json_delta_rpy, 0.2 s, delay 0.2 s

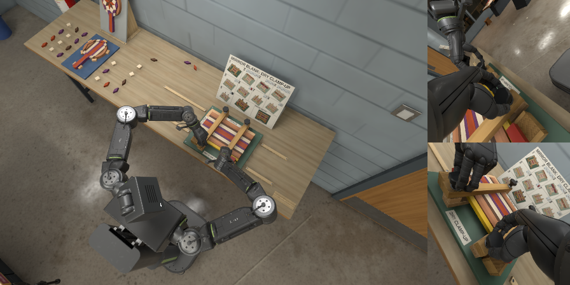R 504 -74 108, -1 0 -100, 92 40 -1, 27, tips 11 20 104, 21 59 105, 5 60 105, -9 36 47, -18 35 43. L 507 77 107, 0 1 -100, 21 98 1, 28, tips 13 -20 104, 20 -61 105, 5 -60 105, -8 -36 47, -19 -35 43. Base. Camera 107 -295 1355, 32 23 -92, 57 -82 0

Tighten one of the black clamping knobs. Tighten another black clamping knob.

{"right": {"position": {"x": -0.7, "y": 0.1, "z": -0.6}, "rotation": {"roll": 0.2, "pitch": 0.1, "yaw": 19.0}, "grip": 0.36, "thumb": {"thumb_x": -2.3, "thumb_y": -12.3, "thumb_z": 2.3}, "index": {"index_x": 0.7, "index_y": 7.2, "index_z": 1.5}, "middle": {"middle_x": 0.0, "middle_y": 8.0, "middle_z": 2.0}}, "left": {"position": {"x": 0.1, "y": 0.0, "z": -0.9}, "rotation": {"roll": 0.1, "pitch": -0.1, "yaw": 19.4}, "grip": 0.36, "thumb": {"thumb_x": -0.6, "thumb_y": 11.6, "thumb_z": 3.1}, "index": {"index_x": 0.5, "index_y": -7.2, "index_z": 1.5}, "middle": {"middle_x": 0.0, "middle_y": -7.5, "middle_z": 2.1}}}
